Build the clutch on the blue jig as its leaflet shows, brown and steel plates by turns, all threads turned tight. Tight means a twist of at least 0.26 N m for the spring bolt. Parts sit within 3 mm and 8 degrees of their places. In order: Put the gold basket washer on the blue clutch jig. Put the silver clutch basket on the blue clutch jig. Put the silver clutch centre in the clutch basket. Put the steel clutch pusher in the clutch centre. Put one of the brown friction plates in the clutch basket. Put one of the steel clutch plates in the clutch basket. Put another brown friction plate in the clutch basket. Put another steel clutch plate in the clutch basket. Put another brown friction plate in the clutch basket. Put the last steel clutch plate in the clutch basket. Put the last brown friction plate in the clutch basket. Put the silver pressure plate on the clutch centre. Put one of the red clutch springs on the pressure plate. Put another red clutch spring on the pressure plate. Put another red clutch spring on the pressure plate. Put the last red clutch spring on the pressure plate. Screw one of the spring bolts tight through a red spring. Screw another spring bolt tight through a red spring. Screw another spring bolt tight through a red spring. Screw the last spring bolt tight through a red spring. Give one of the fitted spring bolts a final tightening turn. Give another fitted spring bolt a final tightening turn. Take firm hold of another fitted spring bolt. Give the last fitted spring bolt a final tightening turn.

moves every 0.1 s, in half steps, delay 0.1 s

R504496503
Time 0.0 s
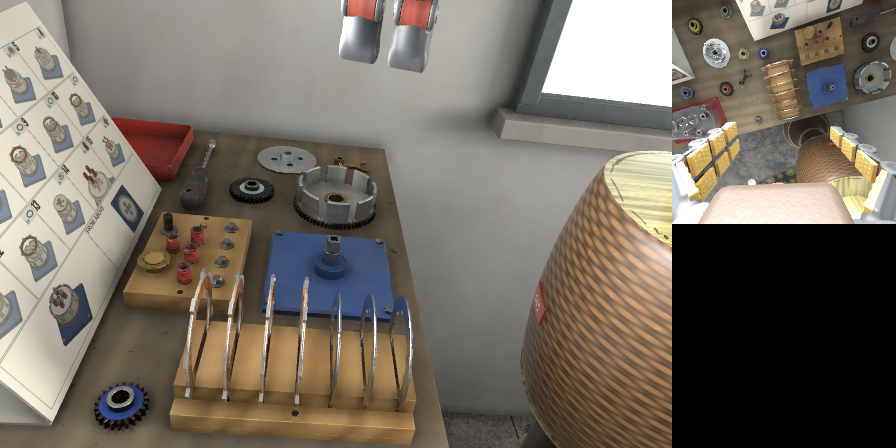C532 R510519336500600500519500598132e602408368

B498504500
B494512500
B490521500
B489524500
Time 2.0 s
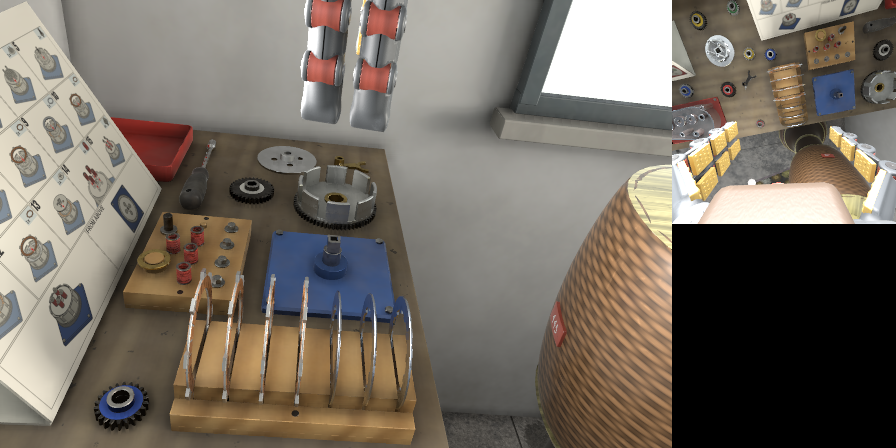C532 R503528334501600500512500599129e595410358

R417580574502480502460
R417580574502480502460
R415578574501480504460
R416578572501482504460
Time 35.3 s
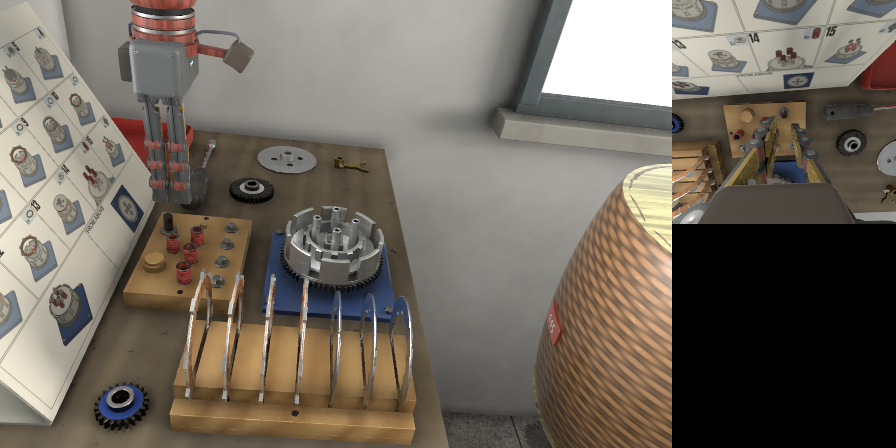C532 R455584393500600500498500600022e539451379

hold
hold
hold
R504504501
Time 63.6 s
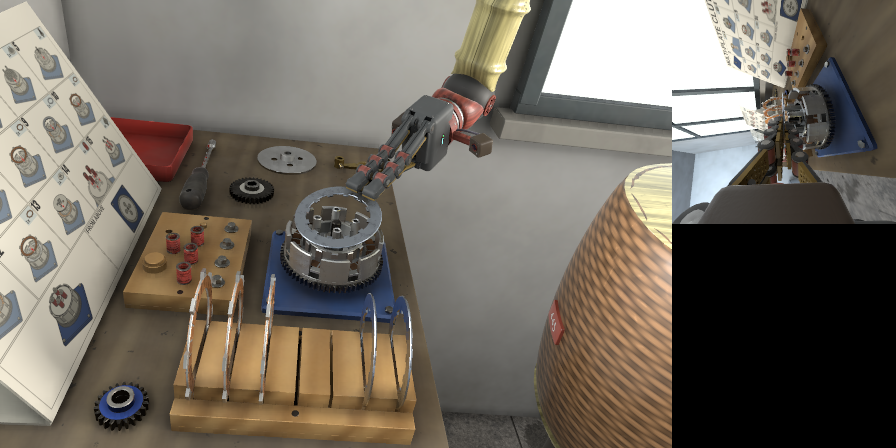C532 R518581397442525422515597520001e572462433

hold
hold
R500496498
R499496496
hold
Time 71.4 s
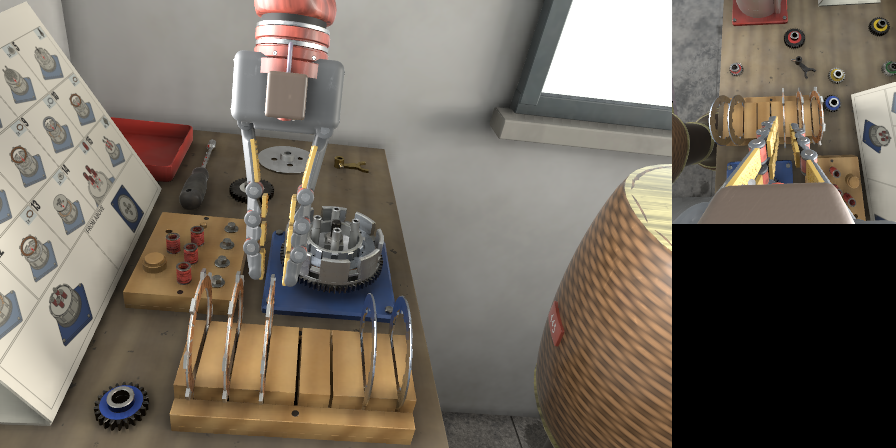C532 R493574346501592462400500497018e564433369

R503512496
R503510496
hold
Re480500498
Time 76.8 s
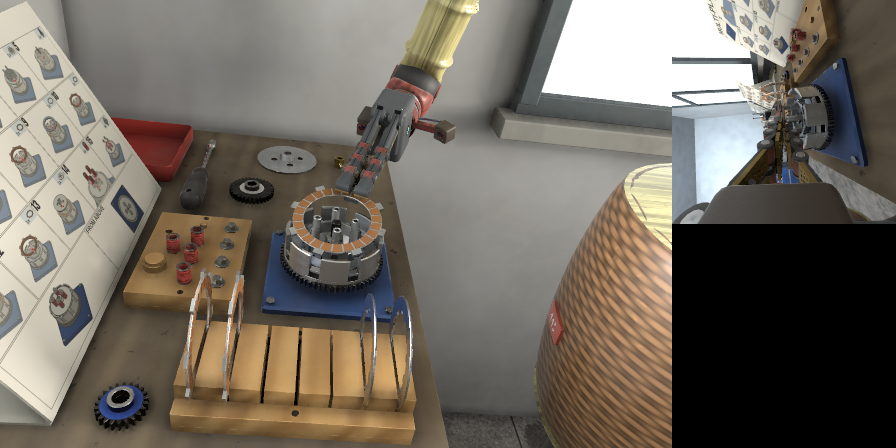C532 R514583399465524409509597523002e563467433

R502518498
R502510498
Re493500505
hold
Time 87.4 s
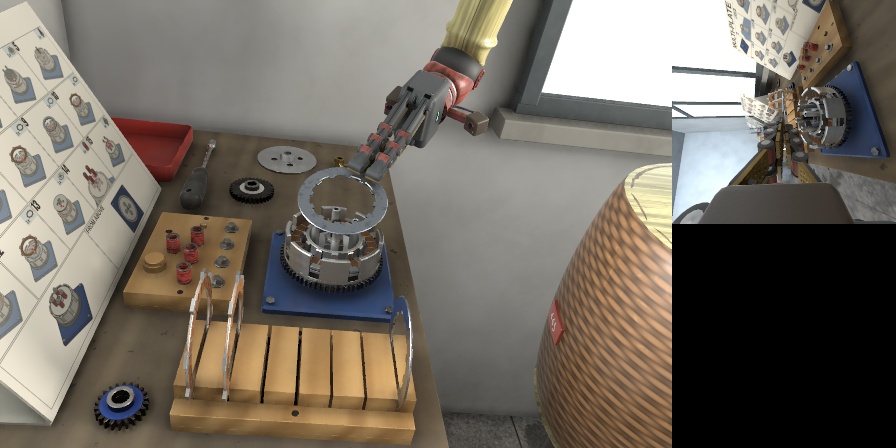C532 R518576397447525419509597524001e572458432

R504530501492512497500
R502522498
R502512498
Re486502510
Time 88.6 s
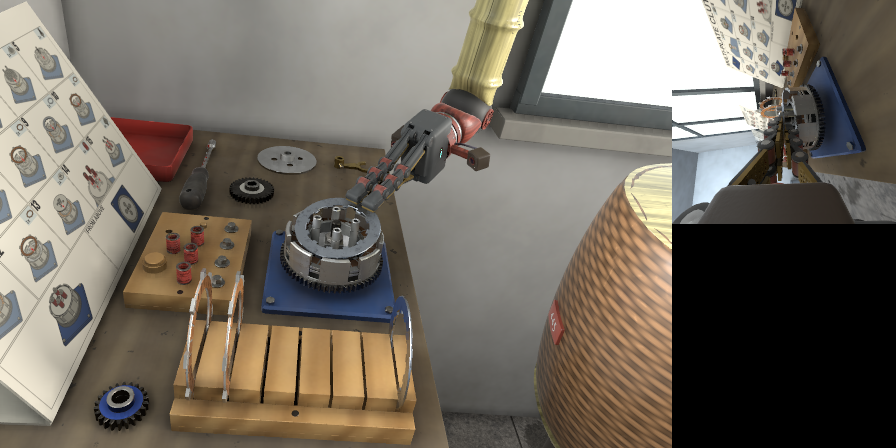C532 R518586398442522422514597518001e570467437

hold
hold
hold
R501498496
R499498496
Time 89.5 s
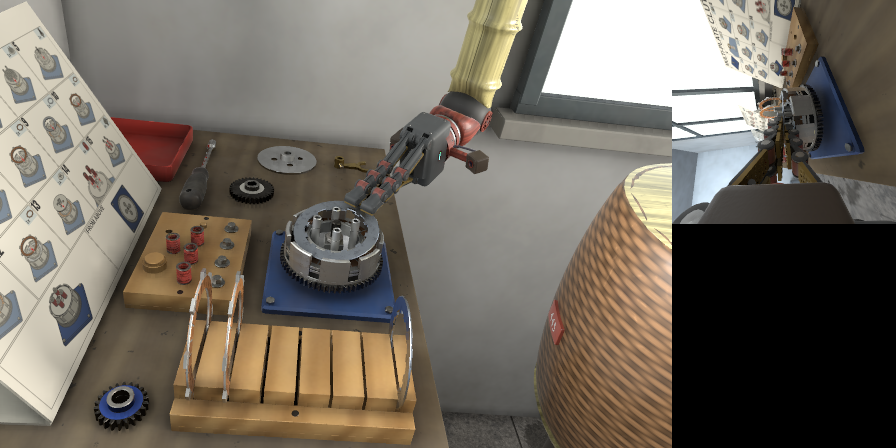C532 R518587397442523422514597518001e570467437

R502496498500500500510
R502496498500500500507
hold
hold
R500498498
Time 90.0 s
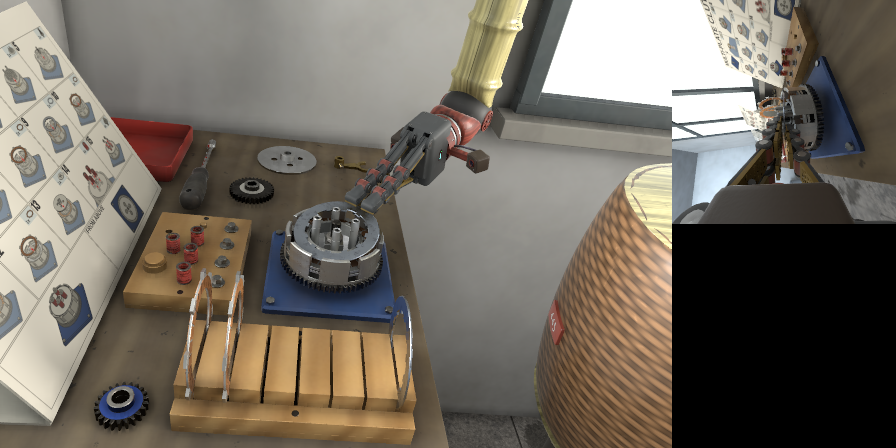C532 R518586397442523422514597518008e570467437

hold
R502498500
R507498505
R512498512
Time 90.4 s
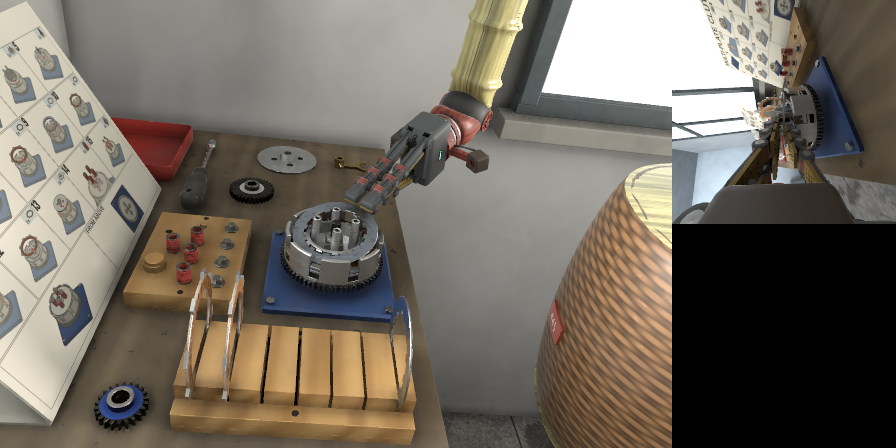C532 R518587398442523422514597518012e570468437

R516498515
R512488512502500498500
R506474503505500497500
R499456496509498494500
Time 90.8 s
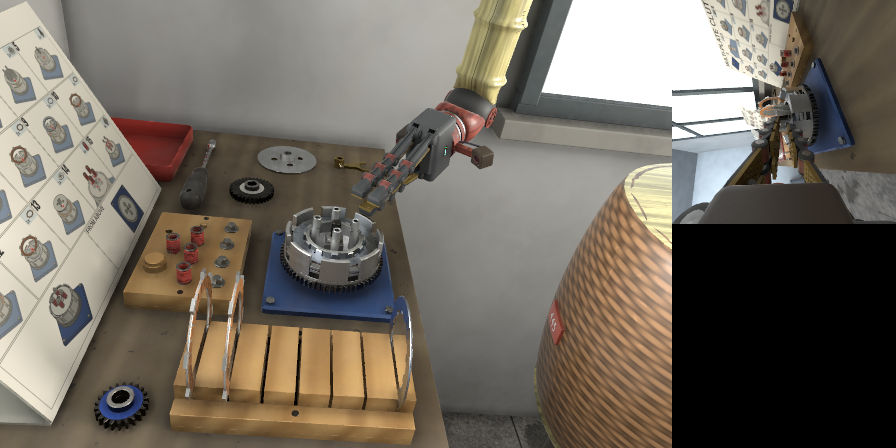C532 R520585401442524422515597519013e573465437

R497448493512498492500
R497444495512498492500
R499448496512498492500
R498456498509498494500
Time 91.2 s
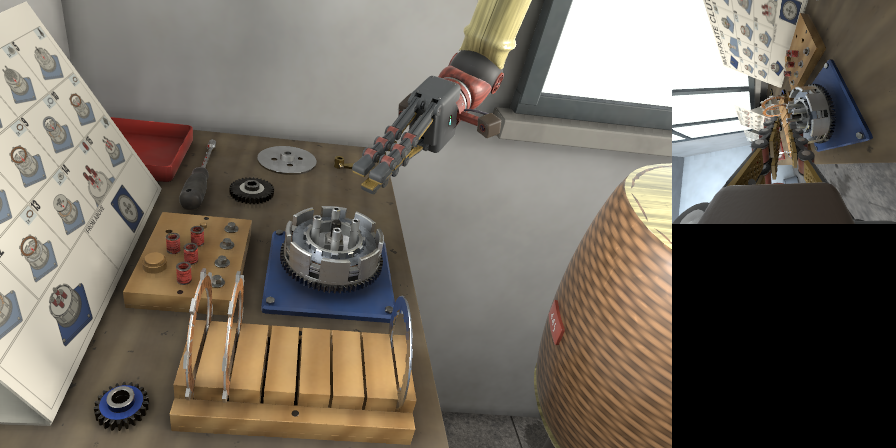C532 R520576400444533424519595526013e575454431

R498468498505500495500
R500480498503500496500
R500488498
hold
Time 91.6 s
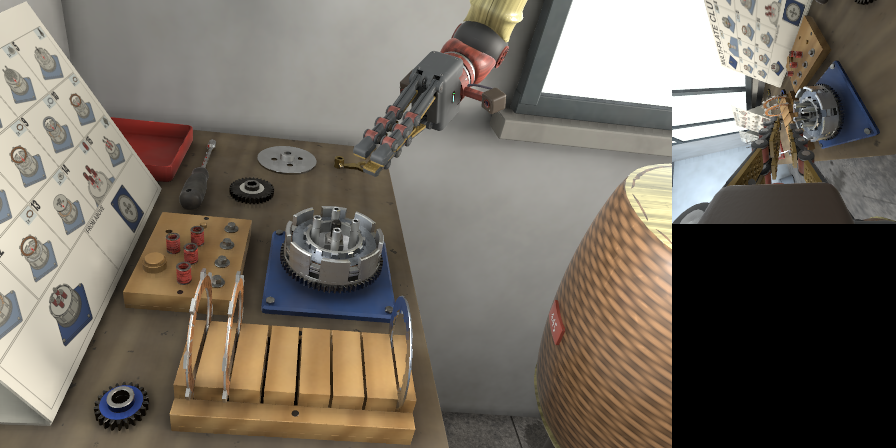C532 R519570400446538425523593530013e578445425

hold
hold
R493496484508486510505e480502496
R483494468517472517500e468498484
R470494454526458525500e457494466
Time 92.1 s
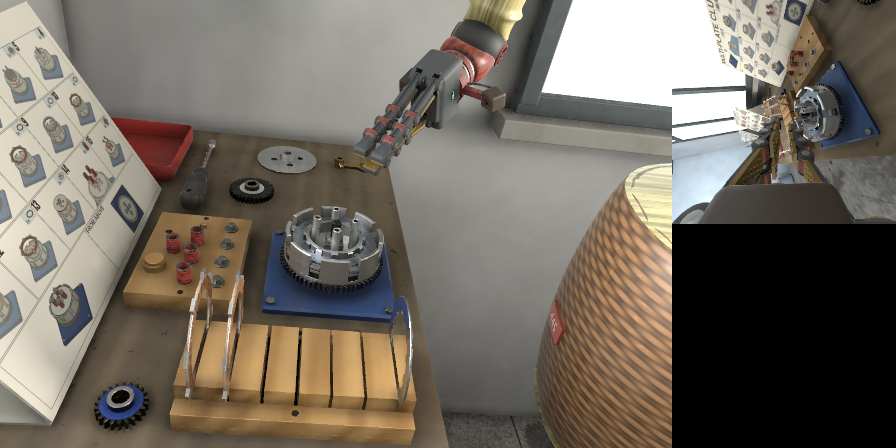C532 R519570399447538424520593532013e577445425

R463494444531450530500e456492453
R462490440535444533500e455490445
R462490442536442535500e458486441
R462492442534442535500e461484438
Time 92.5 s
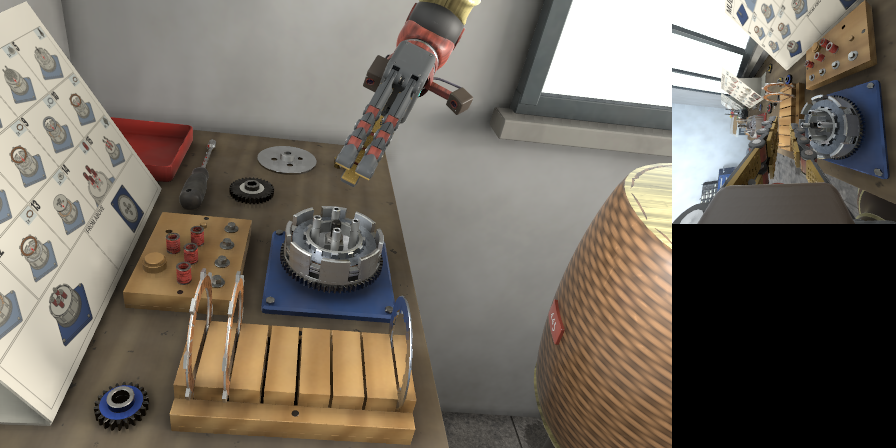C532 R511569389466546418487584552018e569442416

R460490442534442535500
R462492442535442533500
R462490442536442535500
R462492442536444535500
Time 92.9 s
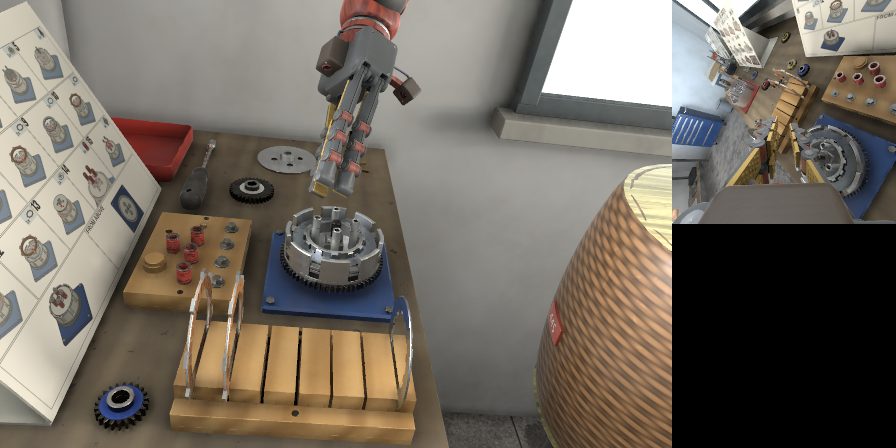C532 R502568376490563423441559555018e561437398

R462492442534444535500
R460494440534444535500
R461498438534444535500
R461502436533446532500
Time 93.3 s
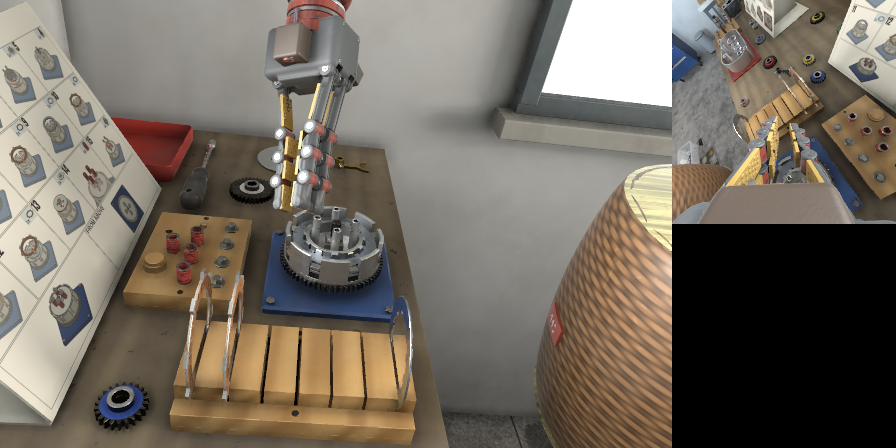C532 R495568365501577436413532538018e560434387

R467506437529452528500
R472508442524460525500
R478506453519468520500
R485504469514478515500
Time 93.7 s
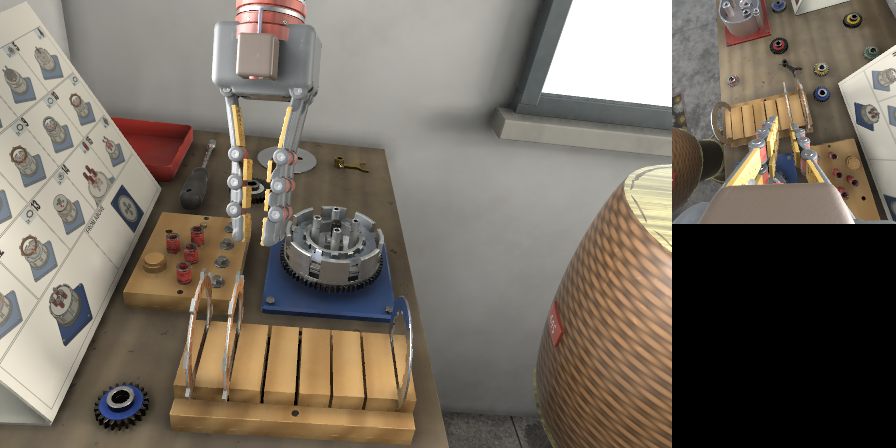C532 R487569352503589455401508509018e559432374

R491500480508486510500
hold
hold
R504498503500500502500
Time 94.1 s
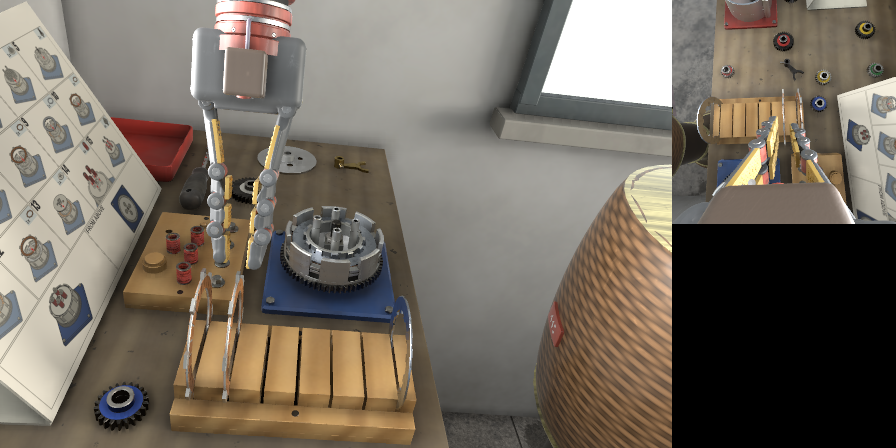C532 R484570347502592462400500497018e559432369

hold
hold
R502496500
hold
R502496502
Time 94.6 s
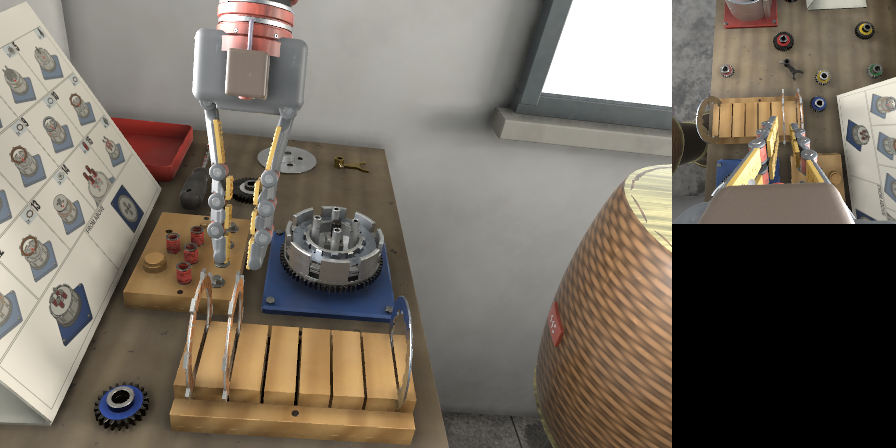C532 R484570347501592462400500497018e559432369

R503496505
hold
hold
hold
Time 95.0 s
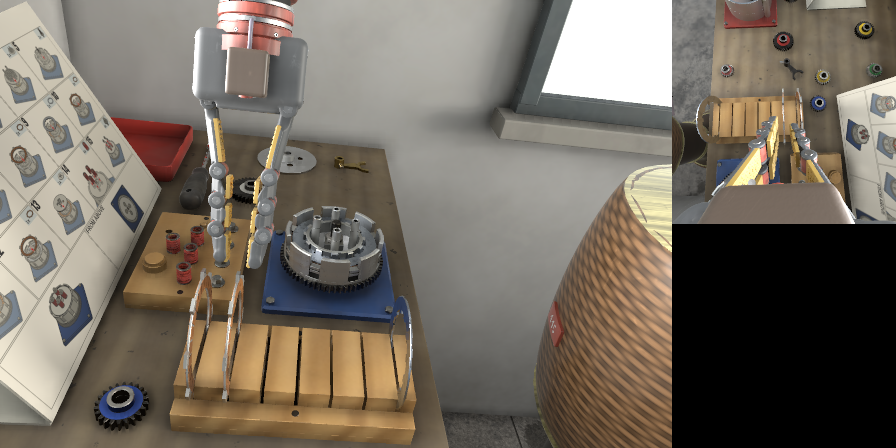C532 R484570347501592462400500497018e559432369

R504502501
R504506501
R502510498
R502508498500502500500
R503510496
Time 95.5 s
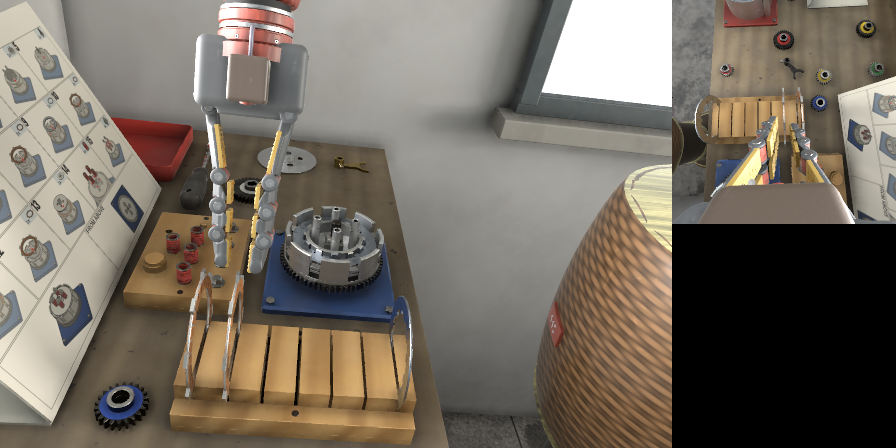C532 R485572347501592462400500497018e559433369

R503510496
R503512494
R503512494
R503512494
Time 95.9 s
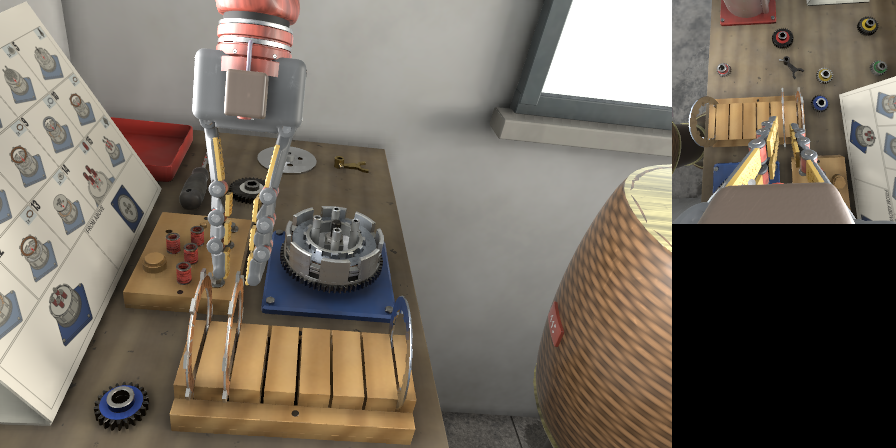C532 R485575346501592462400500498018e557434368

R503510496
R502506498
hold
hold
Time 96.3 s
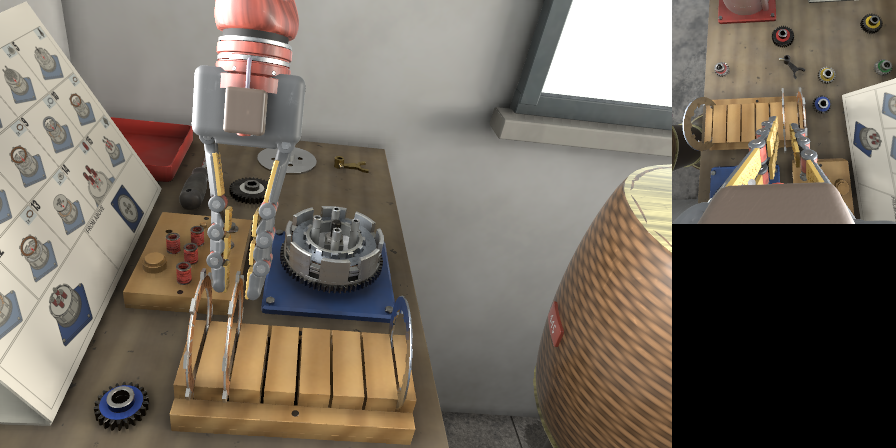C532 R485578345501593462400500498018e556436368

R502494500500500500482
hold
R502496502
hold
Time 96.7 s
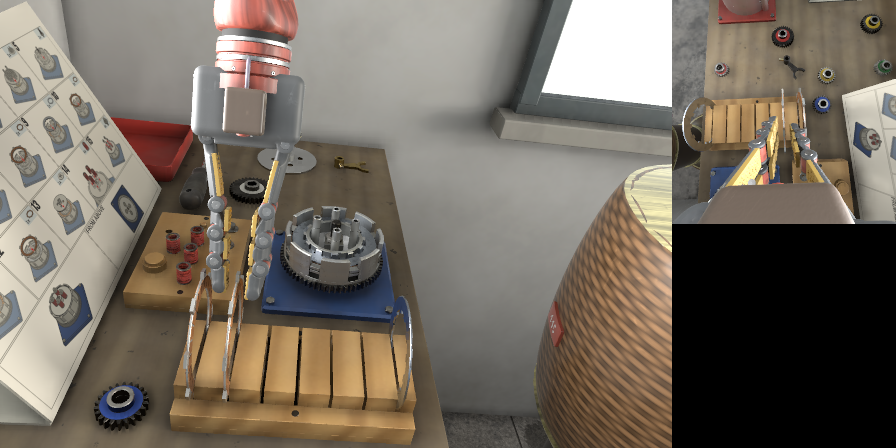C532 R485578345501593462400500498017e556435368

hold
hold
hold
hold
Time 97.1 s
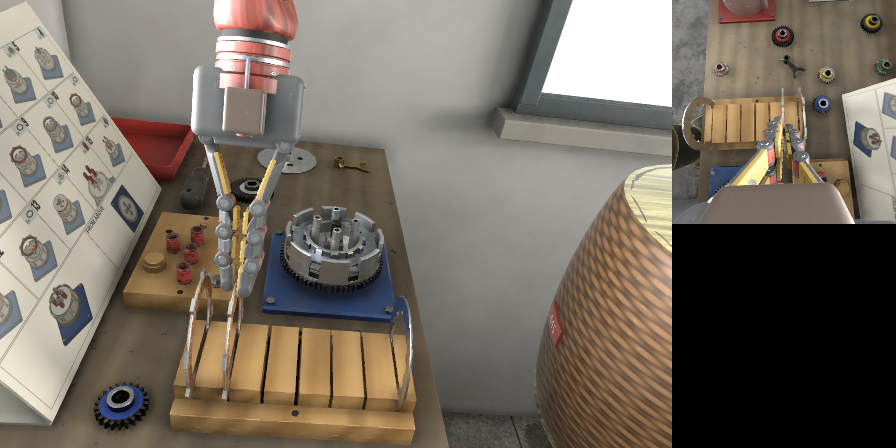C532 R485578345501593462400500498003e556435368

hold
hold
hold
hold
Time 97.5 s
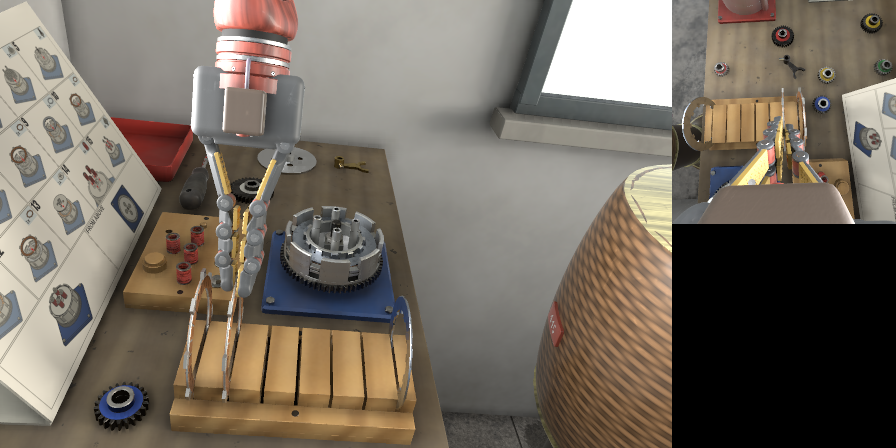C532 R485578345501593462400500498002e556435368

R504474501
R504450501
R504436503
R505442507498500500500
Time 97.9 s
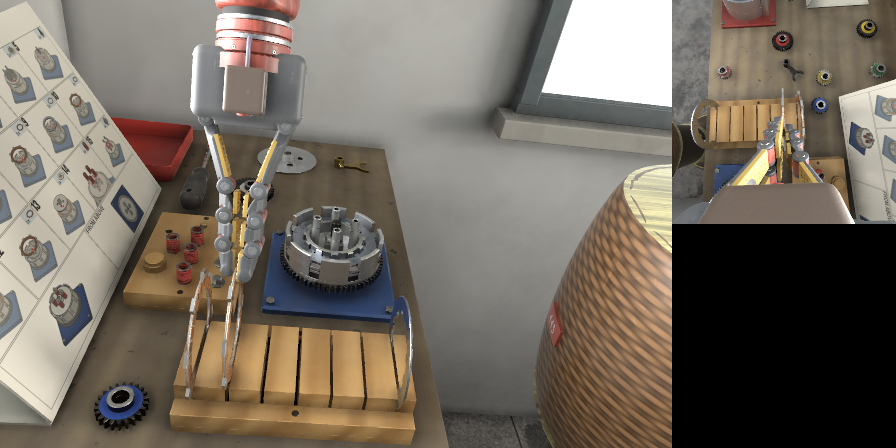C532 R485572345501593462400500498002e558433368

R500448531495504495500
R497452560492510490500
R498452589486516485500
R504456598482524478500
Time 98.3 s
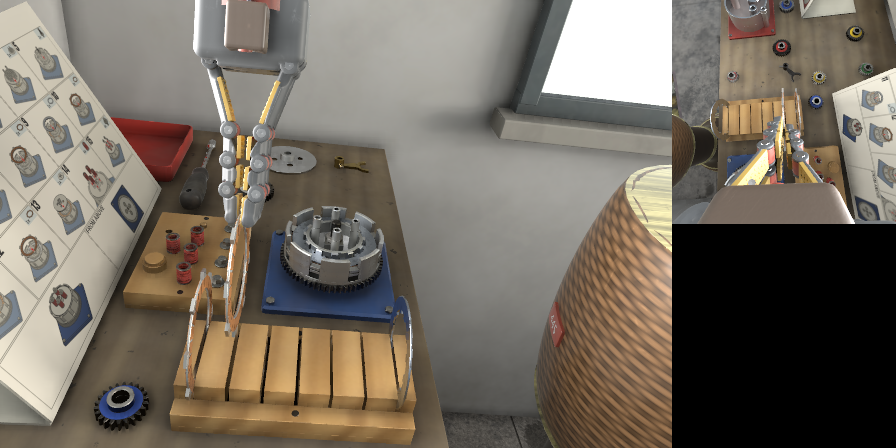C532 R484562353503591458400504503002e562429371

R514472592475534471500
R526498580468544462500
R532516569463548457500
R537522564461552456500
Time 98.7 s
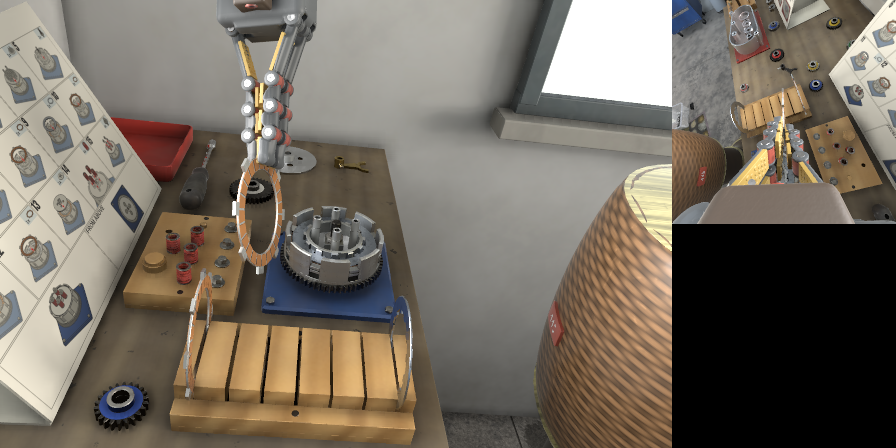C532 R488558372509577437410533528002e557435389

R542524561461552456500
R548524560459552456500
R548524558459552456500
R549526554462552454500
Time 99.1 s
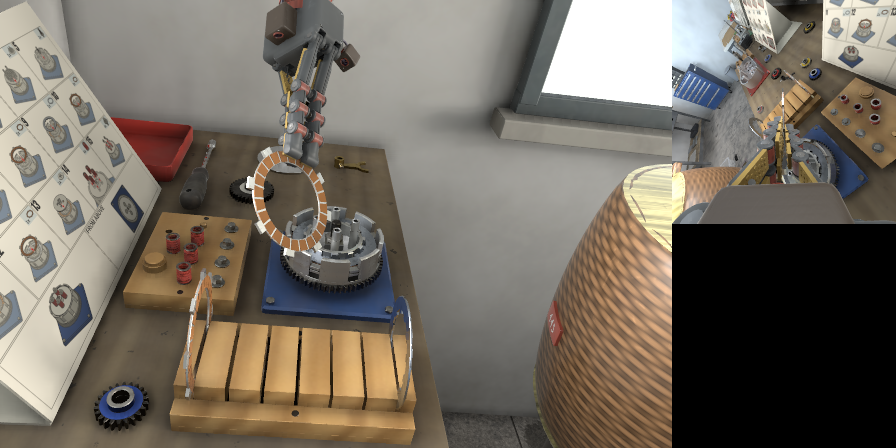C532 R495563383504557418435563542002e555443402

R552526550462552454500
R554526547461550456500
R551530542463548459500
R547534533466544461500
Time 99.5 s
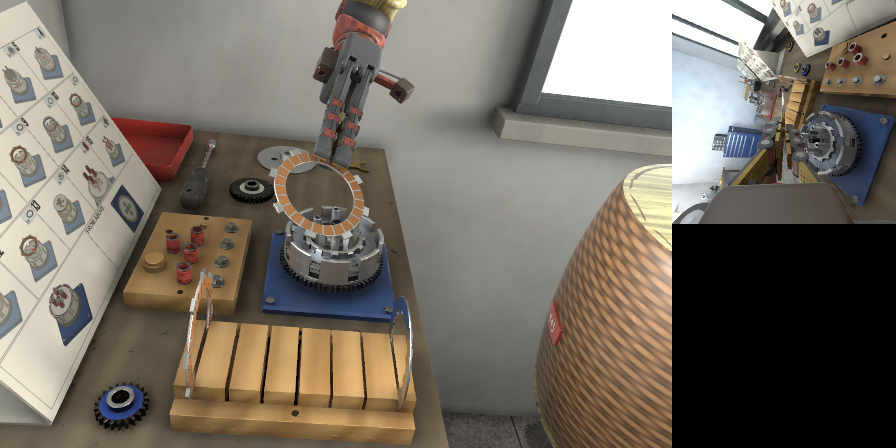C532 R506569394485534407475589537002e558454420

R540536524473538469500
R534536516478530474500
R523536510485520481500
R513534504490512488500
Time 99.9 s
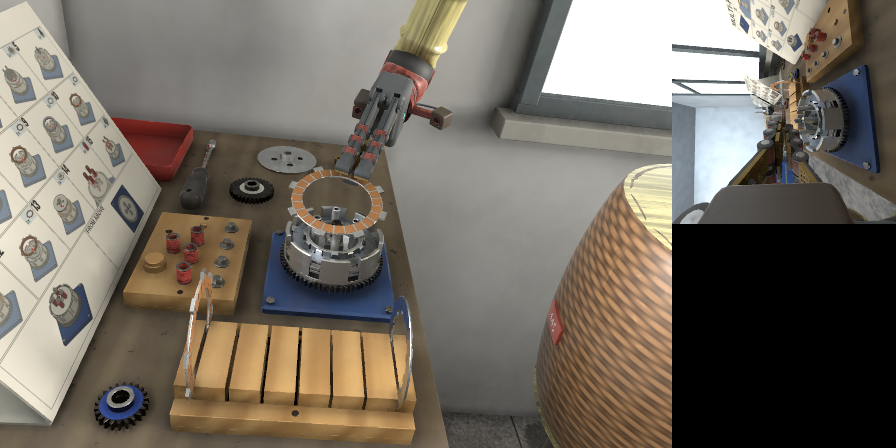C532 R514578399467521408505598521002e563465434

R506530501
R504524499
R502512498
hold
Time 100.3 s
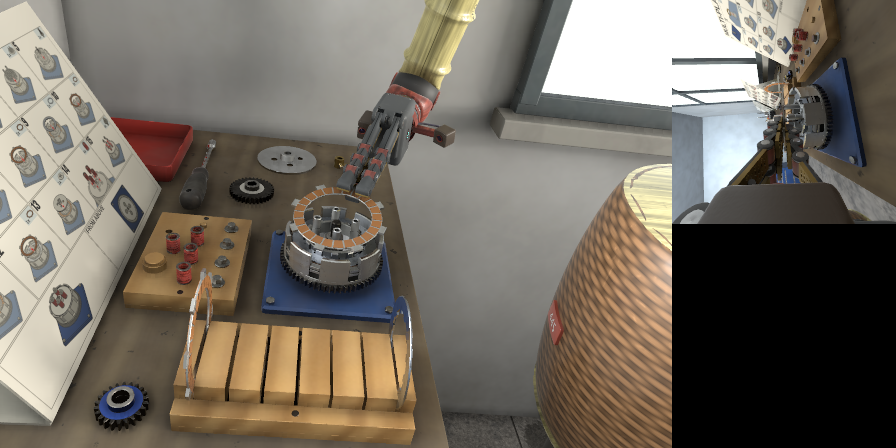C532 R515583400465520408507598518002e562470436

hold
R503496496500502500500
hold
hold
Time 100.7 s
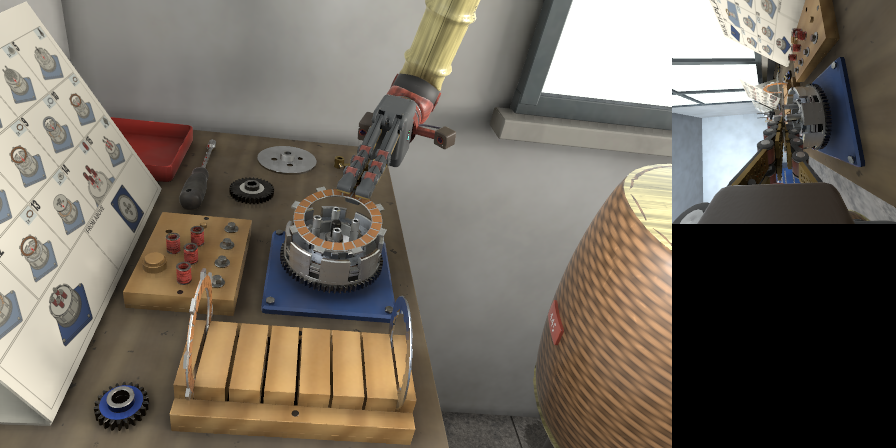C532 R515583400465520409507598518002e562470436

hold
hold
R501496496
hold
R501498496
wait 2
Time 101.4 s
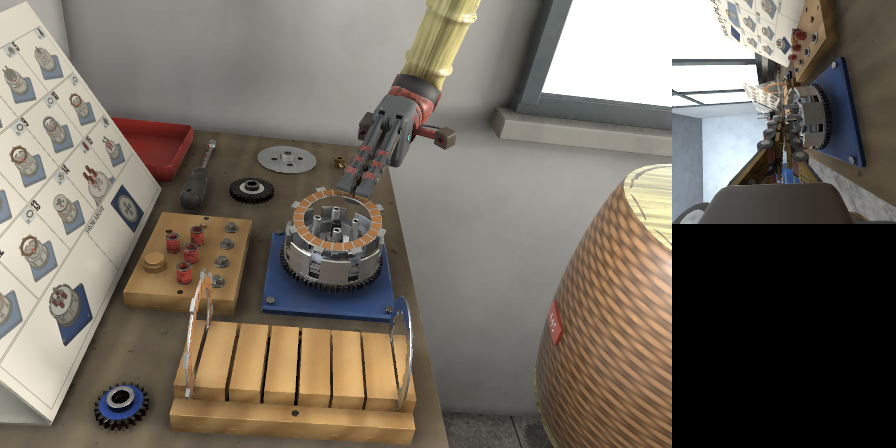C532 R515583399465520409507598518002e562470436

hold
R501504496
R501512496
R501516496
